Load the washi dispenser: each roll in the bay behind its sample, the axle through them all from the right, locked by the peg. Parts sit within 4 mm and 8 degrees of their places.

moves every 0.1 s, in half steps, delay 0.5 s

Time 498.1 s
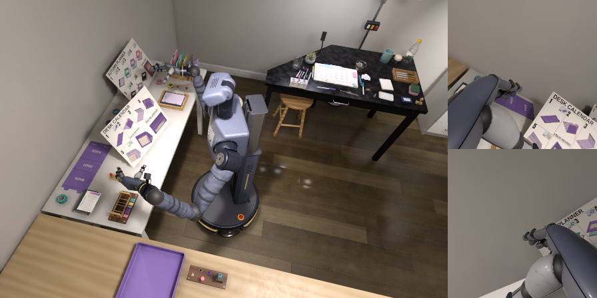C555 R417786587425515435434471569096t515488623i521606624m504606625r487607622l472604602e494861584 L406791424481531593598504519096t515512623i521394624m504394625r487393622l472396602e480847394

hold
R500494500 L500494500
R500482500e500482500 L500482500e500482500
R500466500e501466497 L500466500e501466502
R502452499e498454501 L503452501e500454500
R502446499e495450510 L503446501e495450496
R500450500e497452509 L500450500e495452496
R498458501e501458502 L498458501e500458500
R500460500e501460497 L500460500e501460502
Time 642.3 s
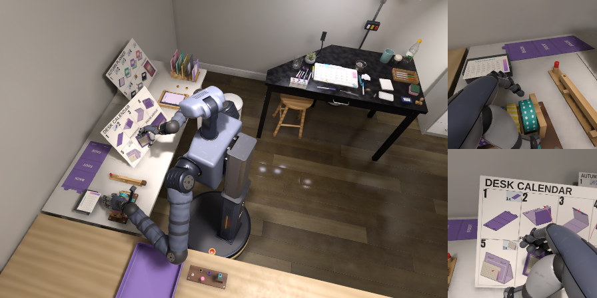C555 R404828493453583472428482567068t515505625i521588626m504588625r487589621l473590609e481804561 L380862420500582557599509487094t517489625i521408625m504353607r482355598l462377585e465825336

hold
L500476500
L500450500
L500434500
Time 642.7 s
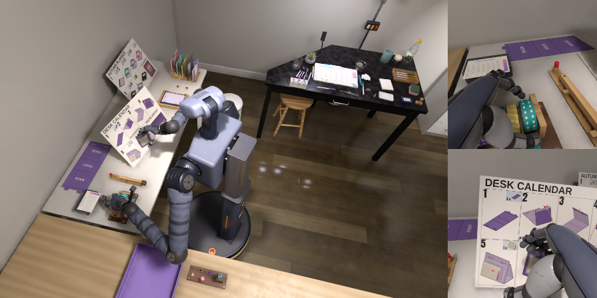C555 R404828493453583472428482567068t515505625i521588626m504588625r487589621l473590609e481804561 L380862420500582557599509487094t517489625i521412626m504348602r483356597l462377585e465825336

L500432500
L500436500
L500446500
L501468502500500500500
L501488502
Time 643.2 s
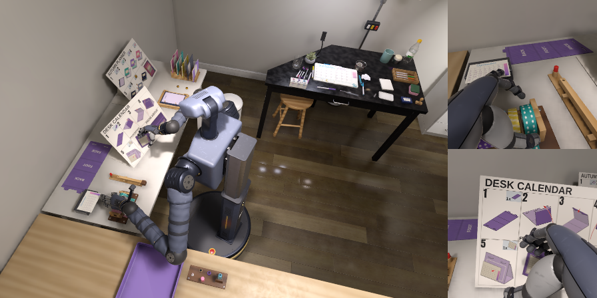C555 R404828493453583472428482567068t515505625i521588626m504588625r487589621l473590609e481804561 L380856420500582557599509487094t517488625i521412626m504347602r483355597l462377585e464824335

L500498500
hold
Lt499501500
Lt497503500i499497500m500507507r500501502
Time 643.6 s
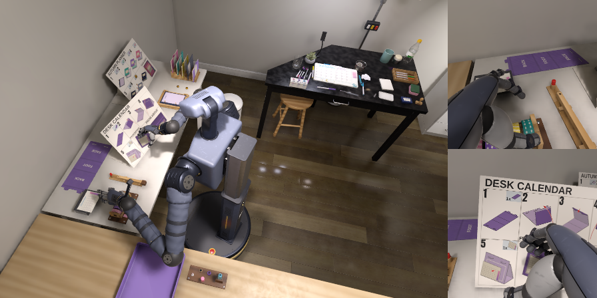C555 R404828493453583472428482567068t515505625i521588626m504588625r487589621l473590609e481804561 L380842420500582557599509487094t517488625i521412626m504347602r483355597l462377585e460820333

Lt497507500i497493500m499545524r501522517l501508507
Lt500516500i495486499m500591509r504574518l508542519
Lt501519499i495487498m502594469r507597482l515575500
Lt500515498m503557449r506573453l514569470
Lt501508498i499496499r504527454l508537460
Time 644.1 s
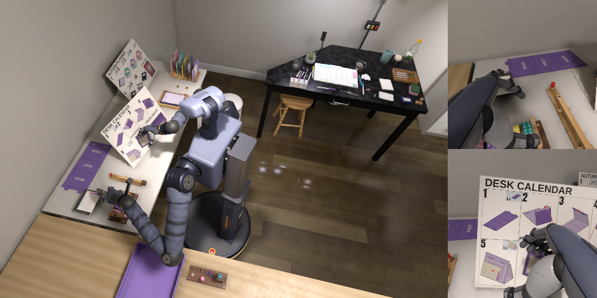C555 R404828493453583472428482567068t515505625i521588626m504588625r487589621l473590609e481804561 L380842420500582557599509487095t516489625i521412626m504347602r483355597l462377585e460820332

Lt500503499r501504479l503509476
Lm500501497l501501492
Lr500500498
L498500504498502501500t500492501i500504501r500500498l500500496
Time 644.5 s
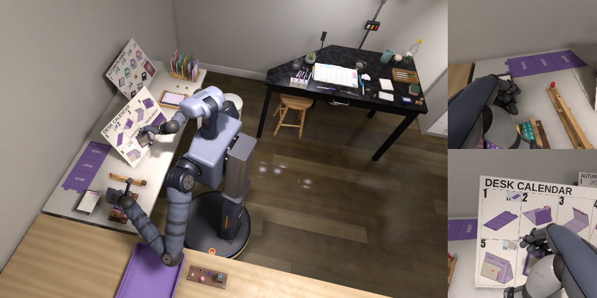C555 R404828493453583472428482567068t515505625i521588626m504588625r487589621l473590609e481804561 L380842420500582557599509487069t515507625i516397624m505450597r488448601l474441597e460820332

L485500521493512504500t500484501i500512502l500500497
L471500540487524506500t500485501i500512501
L457500559481536507500t500488500i500513500
L449502568476544511500t500487500i500512500e374480533
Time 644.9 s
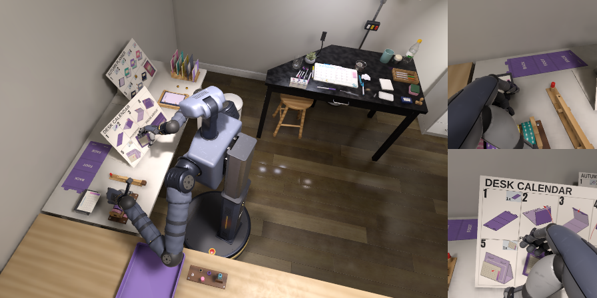C555 R404828493453583472428482567068t515505625i521588626m504588625r487589621l473590609e481804561 L380842420500582557599509487072t515512623i515394624m507456574r490460568l479461563e460820332

L445502573473548513500t500486500i500513500e388514570
L445504578473550513500t500487500i500513500e398526589
L447508584473552513500t500490500i500512500e401516597
L446512582473552513500t500500499i500503500e407504600
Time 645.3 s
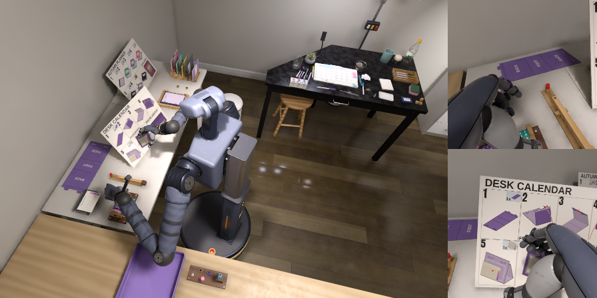C555 R404828493453583472428482567068t515505625i521588626m504588625r487589621l473590609e481804561 L375842428505587549595511471047t516495624i515409625m506457574r490460566l479461560e444817334

L453516575475548513500t500488497i501514497m500500498r500499498l500500498
L463522564479542511500t500498500i500504500m499500500r500499500l500500499
L473530546482532509500m500500501r500500501l500500501
L483532530488522508500t501491498i501509498m500500499r499500500l500500499
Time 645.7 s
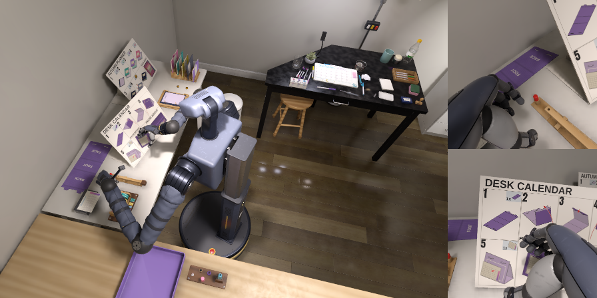C555 R404828493453583472428482567068t515505625i521588626m504588625r487589621l473590609e481804561 L365843441511595530580510441025t515480625i515424625m506457574r490460566l479461560e427819345

L493524514493512504500t500501500i499499500m500500501r500500501l500500501
hold
Lm500500501l500500501
hold
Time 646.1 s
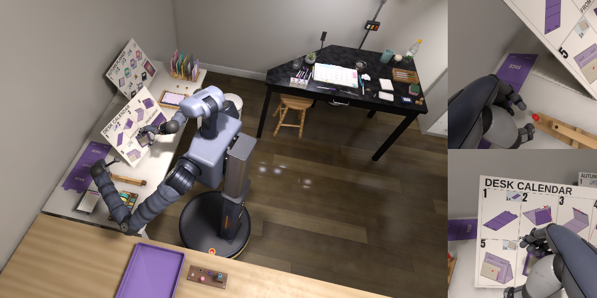C555 R404828493453583472428482567068t515505625i521588626m504588625r487589621l473590609e481804561 L355848455510599509555502417014t515474624i516433625m506457573r490459565l479461559e410819365

L500502500
L500512500
L501526502
L501534502
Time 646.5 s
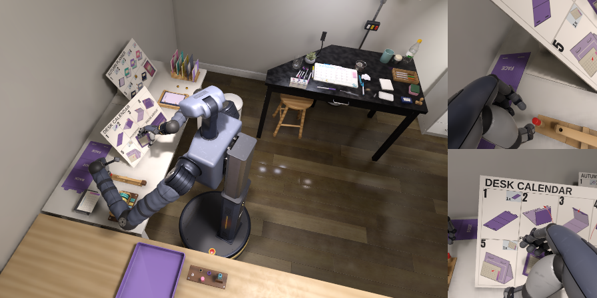C555 R404828493453583472428482567068t515505625i521588626m504588625r487589621l473590609e481804561 L354852457508600504548500412015t515474624i515432625m506457575r490460566l479461560e407819371

L498536501
L500532500
L500526500
L500514500
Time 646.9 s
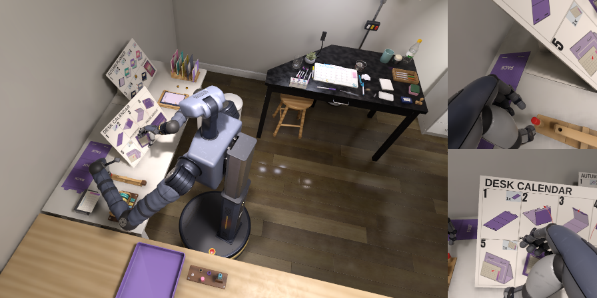C555 R404828493453583471428482567068t515505625i521588626m504588625r487589621l473590609e481804561 L354854457508600504549500413017t515476624i515431625m506457574r490460566l478461560e407819371

hold
L500500500
hold
Lt500498500i500501500
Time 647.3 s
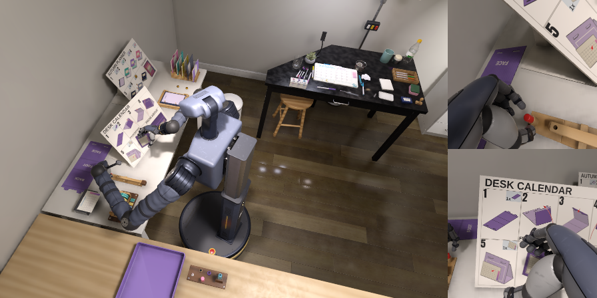C555 R404828493453583472428482567068t515505625i521588626m504588625r487589621l473590609e481804561 L354861458508600504549500413017t515476624i515431625m506457574r490460566l478461560e409822372

Lt500496500i500504500
hold
Lt500497500i500504500
Lt500497500i500504500
Li500504500
Lt499497500i500504500
Lt500497500i501504500
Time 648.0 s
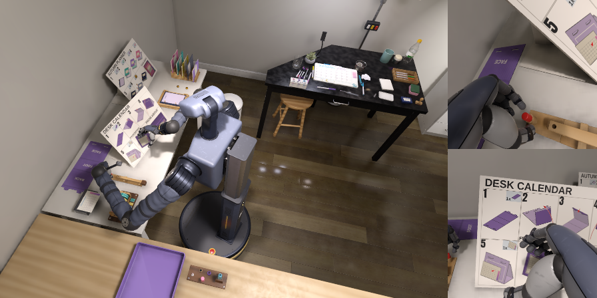C555 R404828493453583472428482567068t515505625i521588626m504588625r487589621l473590609e481804561 L353862458508600504549500413015t515474624i515432625m506457574r490460566l478461560e409822372

Li501505500
Lt500497500i500505500
Lt500497500i500503500
Lt500499500i500502499
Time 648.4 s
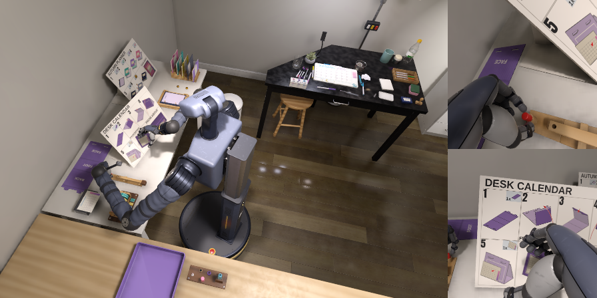C555 R404828493453583472428482567068t515505625i521588626m504588625r487589621l473590609e481804561 L353862458508600504549500413008t515470624i515437625m506457574r490460566l478461560e409822372

Lt500495499i501506498m500500499r500500498l501500498
Lt501491497i502510496m500500497r500500497l501500497
Lt501489496i502511496
Li502511496m500500497r500500497l501500497
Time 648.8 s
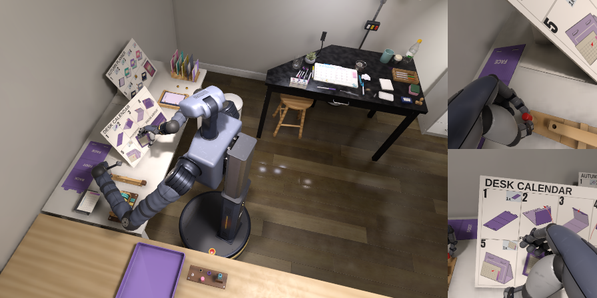C555 R404828493453583472428482567068t515505625i521588626m504588625r487589621l473590609e481804561 L353862458508600504549500413003t515468624i516442626m506457574r490460566l478461560e409822372

Lt501489497m500500497r500500497
Lm500500497l500500498
Lm500500497r500500497l500500498
hold
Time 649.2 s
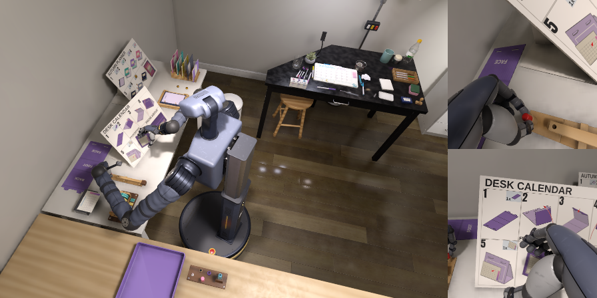C555 R404828493453583472428482567068t515505625i521588626m504588625r487589621l473590609e481804561 L353862458508600504549500413002t515467624i516443625m506457572r490460564l479461558e409822372

L500494500m500500497r499500497l500499498
L500486500
L500476500t502489497m500500497r500499498l500499498
L500470500
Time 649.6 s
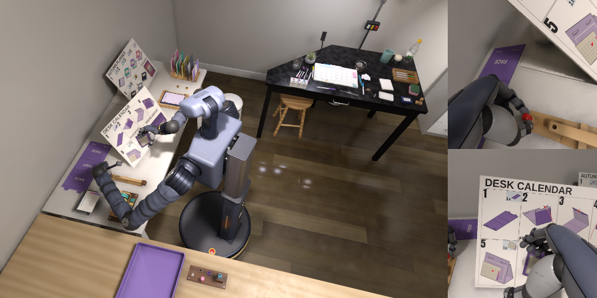C555 R404828493453583472428482567068t515505625i521588626m504588625r487589621l473590609e481804561 L353862457508600504549500413002t515466624i517444625m506457569r491460561l479461555e409822372

L500466500
L500466500m500499498r499499499l500499499
L500472500
L500478500
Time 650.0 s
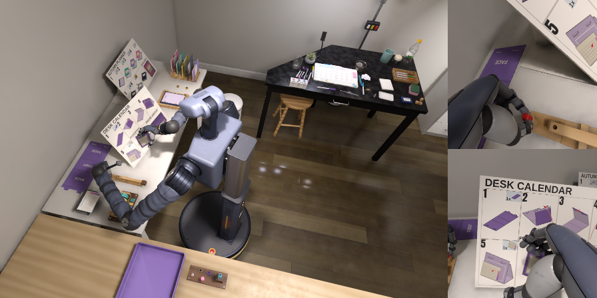C555 R404828493453583472428482567068t515505625i521588626m504588625r487589621l473590609e481804561 L353860458508600504549500413002t515466624i517444625m506456566r490460558l479460553e409821372

L500486500i501510497r500498499l500499500
hold
hold
hold
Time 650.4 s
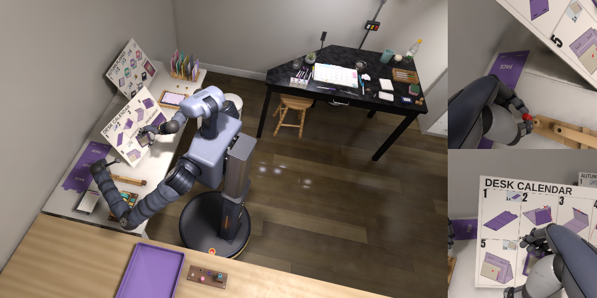C555 R404828493453583471428482567068t515505625i521588626m504588625r487589621l473590609e481804561 L353853458507600504549500413002t515466624i517444625m506456563r490459557l478459551e407819372

L500474500
L500446500
L497418499
L497408499
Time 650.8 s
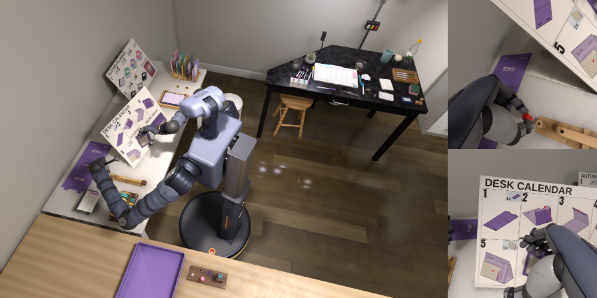C555 R404828493453583472428482567068t515505625i521588626m504588625r487589621l473590609e481804561 L353851458507600504549500413002t515466624i516443625m507455562r490457556l478458551e407819372

L494408499
L497418499
L497434499
L497452499
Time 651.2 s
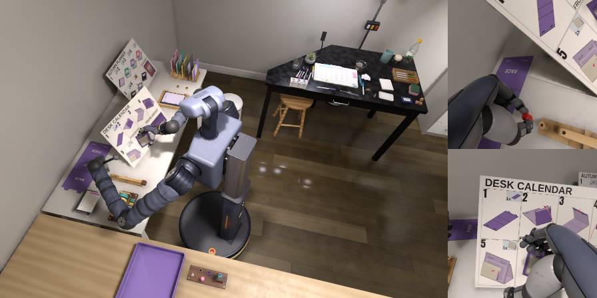C555 R404828493453583472428482567068t515505625i521588626m504588625r487589621l473590609e481804561 L353844458508600504549500413002t515466624i516443626m507455562r490457556l478458551e404816372

L498474501
L500492500
hold
hold
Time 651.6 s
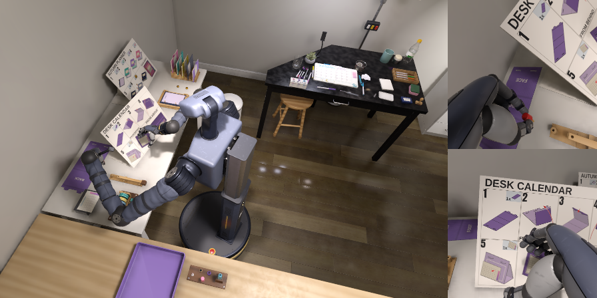C555 R404828493453583472428482567068t515505625i521588626m504588625r487589621l473590609e481804561 L353827457507600504549500413002t515466624i516443626m507455562r490457556l478458551e400810373

hold
B494500508
B485500521
R502498496 B474499537
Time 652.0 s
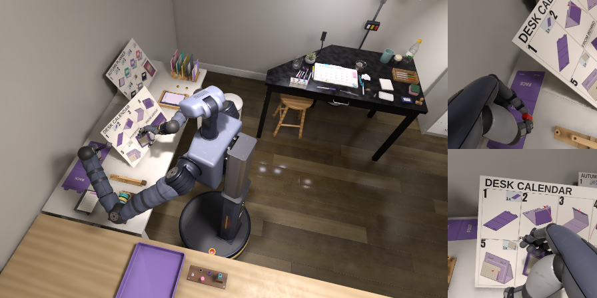C555 R404828493453583472428482567068t515505625i521588626m504588625r487589621l473590609e481804561 L352820457508600504549500413002t515466624i516443626m507455562r490457556l478458551e398808375

L506494491 B464498551
R505496492 B456498562
R504498495 L504496495 B450497568
L503498501 B447496573
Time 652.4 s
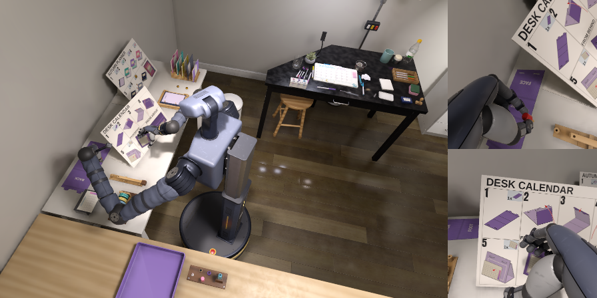C555 R404828492453583471427483566068t515505625i521588626m504588625r487589621l473590609e481804561 L353821455508600504550499413002t515466624i516443626m507455562r490457556l478458551e399808373

B447496574
B449497569
B453497563
B459498556
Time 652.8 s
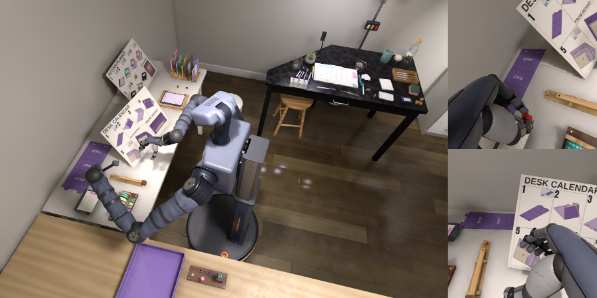C555 R412828467458583464418482554068t515505625i521588626m504588625r487589621l473590609e477804550 L367821423507600505563500422002t515466624i516443626m507455562r490457556l478458551e422808353

B468498544
B478499529
R495502503 L495502503 B489499514
R494502506 L493502507
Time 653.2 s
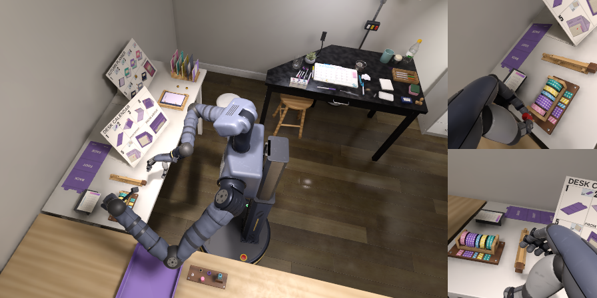C555 R429828438467584456408482535068t515505625i521588626m504588625r487589621l473590609e475804532 L395820385505600507578500437002t515466624i516443626m507455562r490457556l478458551e464808328

hold
L497502502
hold
hold
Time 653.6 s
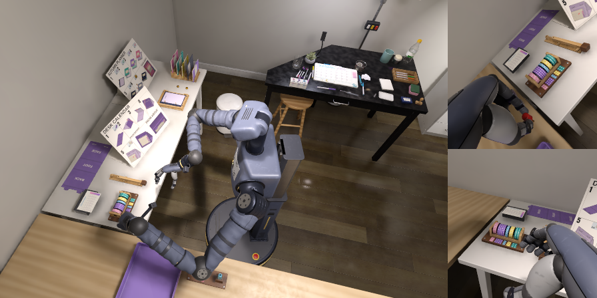C555 R442827423472583452405482524068t515505625i521588626m504588625r487589621l473590609e475804521 L414820367504600507585500447002t515466624i516443626m507455562r490457556l478458551e492808317

hold
hold
hold
hold
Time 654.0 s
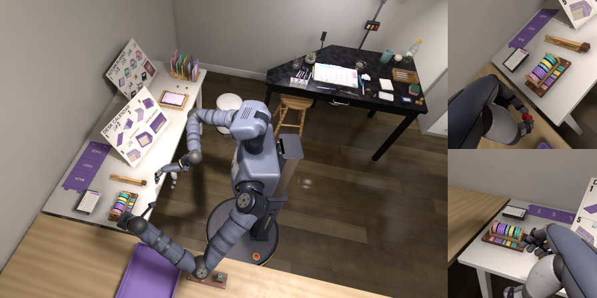C555 R441828424472583452405482524068t515505625i521588626m504588625r487589621l473590609e476804521 L413820368505600507585500447002t515466624i516443626m507455562r490457556l478458551e493808317

B500500500
Rt500499500i500501500
Rt500495500i501506500m501504500r500490499l500497501
Rt500489500i502509501m501510501r501468488l503476501
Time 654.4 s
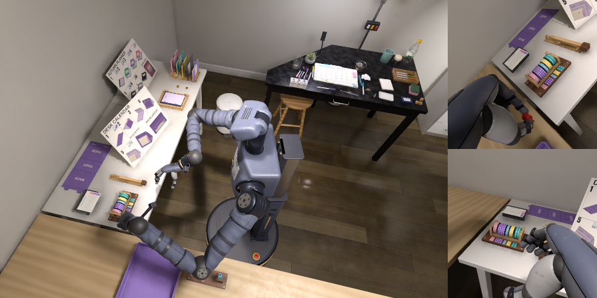C555 R441828424472583452405482524068t515505625i521588626m504588625r487589621l473590609e476804521 L413820368505600507585500447002t515466624i516443626m507455562r490457556l478458551e493808317

Rt500485498i502514499m502515500r502455464l507453485
Rt500488498i502509499m502513500r502465451l506455461
Ri501506498r501486461l501476455
Rl501497469
Rr501500495l500503489
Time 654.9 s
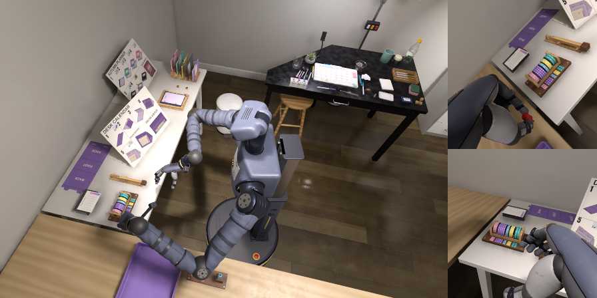C555 R441828424472583452405482524071t515504625i521591626m504589625r487587621l473590609e476804521 L413820368505600507585500447002t515466624i516443626m507455562r490457556l478458551e493808317

Rt500502501i500498501m500499500r501500498l501501495
R492504505498510501500t500510501i500486501m500490499
R480512513497526502500t500512501i500485501m500489499
R468520521496542500500t500513501i500489500m500489500
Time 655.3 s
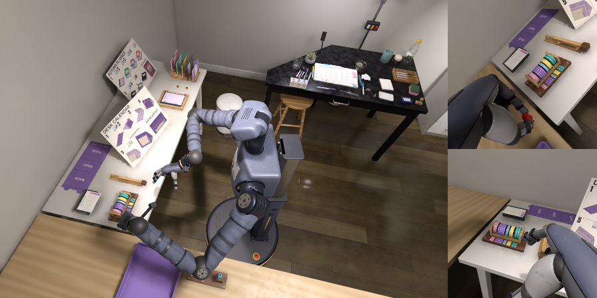C555 R441828424472583452405482524096t515488623i524604625m506605626r489540572l478537573e476804521 L413820368505600507585500447002t515466624i516443626m507455562r490457556l478458551e493808317

R459526524494552502500i500490500m500487501e496530457
R453528527492558503500i500489500m500488501e497532447
R452530529492562503500t500503499i500490500m500488500e497534443
R451532527492564503500t500508499m500489499e496532438
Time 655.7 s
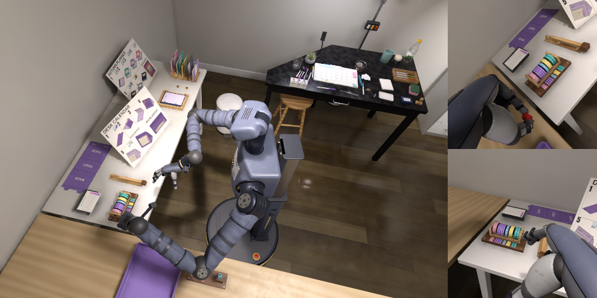C555 R440828424471583453405482526096t515490624i524600626m506602626r490540566l479539560e476804520 L413820368505600507585500447002t515466624i516443626m507455562r490457556l478458551e493808317

R451534527493564504500t500509500i500495500m500494500e497528436
R457530523495556503500t500509500i500496500m500496500
R466524517496542500500t500501500i500498500
R470516512494534502500t501512499i500492499m500492498r500500499l500501499e537558443
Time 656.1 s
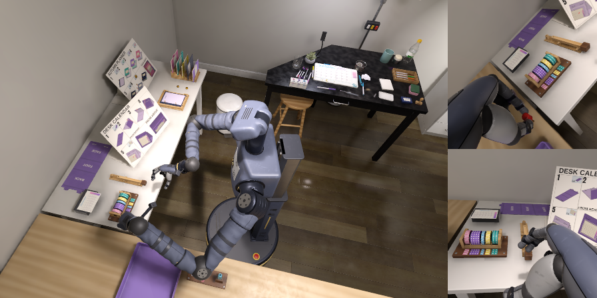C555 R431833430455581462421483559066t515504625i524583626m506586626r490540566l479539560e476811512 L413820368505600507585500447002t515466624i516443626m507455562r490457556l478458551e493808317

R472520516495536503500t500504500i500499500m500499500r499500500l500501500e556576431
R466532522497546502500t500501500e550560415
R456538524495556503500t499500500r500500501l500500501e529530408
R458544520494554502500 Lt500490497i502512496
